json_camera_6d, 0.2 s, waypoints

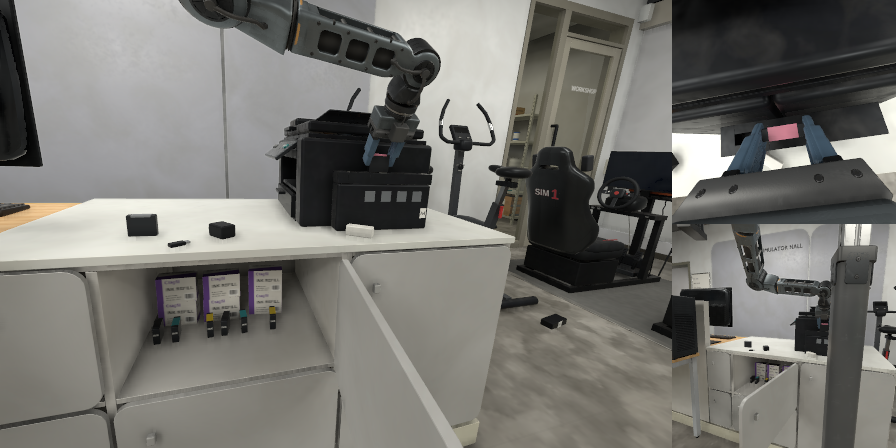R 105 -158 731, -22 66 72, 95 -2 31, 51. Camera 480, 5 -97 -24
{"arm": {"position": [0.105, -0.158, 0.731], "rotation": [-0.218, -0.754, 0.620, 0.950, -0.019, 0.311], "gripper": 0.051}}

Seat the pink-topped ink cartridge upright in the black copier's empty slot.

{"arm": {"position": [0.105, -0.154, 0.732], "rotation": [-0.215, -0.750, 0.625, 0.950, -0.014, 0.311], "gripper": 0.070}}
